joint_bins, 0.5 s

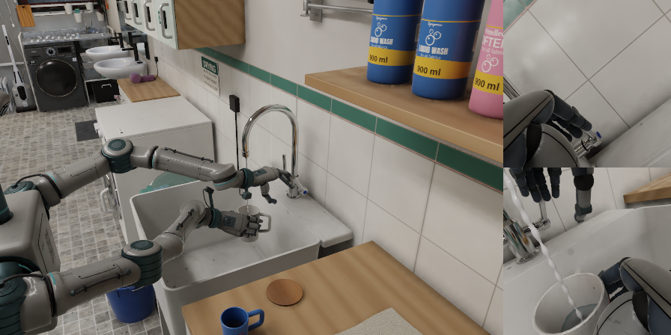R joints 79 -16 80 44 1 70 -40, 717 201 820, 64 55 -54, 65 -76 -1, 70, tips 15 5 123, 21 91 122, 4 89 123, -13 86 119, -28 86 105. L joints 103 26 68 67 23 48 -109, 814 135 940, 55 5 -83, -83 -7 -55, 60, tips 15 -10 122, 21 -85 123, 4 -85 123, -12 -86 120, -27 -87 105. Torso joints 691. Camera 310 -896 1593, 32 84 -44, 93 -37 -3

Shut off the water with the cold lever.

127 127 128 125 128 126 128 151 128 128 128 128 128 128 128 128 128 128 128 128 128 128 128 116 116 138 98 121 114 130 164 128 128 128 128 128 128 128 128 128 128 128 128 128 128 128 129
